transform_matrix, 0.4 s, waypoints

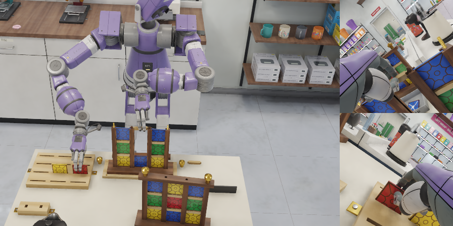R 590 -270 48, 45 0 -89, 89 0 45, 13, tips 19 63 113, 21 91 126, 4 91 125, -10 38 59. L 533 -2 244, 43 11 -90, -90 -7 -44, 12, tips 20 -64 112, 21 -85 125, 4 -97 125, -10 -38 59. Base. Camera 2001 85 1367, -81 2 -58, -1 100 5
right matrix: 0.000 0.893 0.450 0.590 1.000 -0.002 0.004 -0.270 0.004 0.450 -0.893 0.048; gripper: 0.013; thumb: 0.019 0.063 0.113; index: 0.021 0.091 0.126; middle: 0.004 0.091 0.125; ring: -0.010 0.038 0.059
left matrix: 0.116 -0.897 0.426 0.533 -0.991 -0.074 0.114 -0.002 -0.071 -0.435 -0.897 0.244; gripper: 0.012; thumb: 0.020 -0.064 0.112; index: 0.021 -0.085 0.125; middle: 0.004 -0.097 0.125; ring: -0.010 -0.038 0.059
base: 0.000 0.000 0.000

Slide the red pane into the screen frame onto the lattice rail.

right matrix: 0.000 0.893 0.450 0.590 1.000 -0.002 0.003 -0.270 0.004 0.450 -0.893 0.048; gripper: 0.007; thumb: 0.020 0.066 0.110; index: 0.021 0.086 0.126; middle: 0.004 0.084 0.125; ring: -0.010 0.037 0.059
left matrix: 0.116 -0.897 0.426 0.532 -0.991 -0.078 0.106 -0.002 -0.062 -0.434 -0.899 0.243; gripper: 0.000; thumb: 0.021 -0.068 0.110; index: 0.021 -0.075 0.124
